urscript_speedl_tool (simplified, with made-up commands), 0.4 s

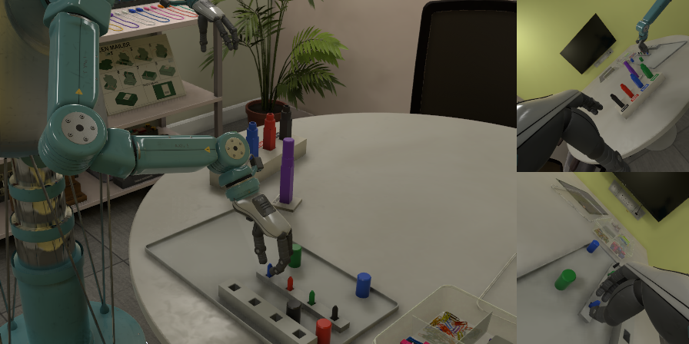R 37 701 1018, 0 100 0, 73 0 -69, 21, tips 15 29 125, 21 65 126, 4 64 125. L -105 513 1801, 19 97 -18, -72 26 64, 96, tips 15 12 123, 21 -106 124, 4 -106 125. Base. Camera 747, 1 45 89, 100 -2 0

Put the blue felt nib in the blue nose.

right: speedl(in_tool([-0.001, 0.001, 0.009, 0.00, 0.00, 0.00]), a=5)
right: rq_move(222)
right: set_thumb([0.001, 0.016, -0.001])
right: set_index([0.000, -0.016, 0.000])
right: set_middle([0.000, -0.012, 0.000])
left: speedl(in_tool([0.000, 0.000, 0.000, 0.00, 0.00, 0.00]), a=5)
left: rq_move(0)
left: set_thumb([0.000, 0.000, 0.000])
left: set_index([0.000, 0.000, 0.000])
left: set_middle([0.000, 0.000, 0.000])
set_base([0.000, 0.000, 0.000])
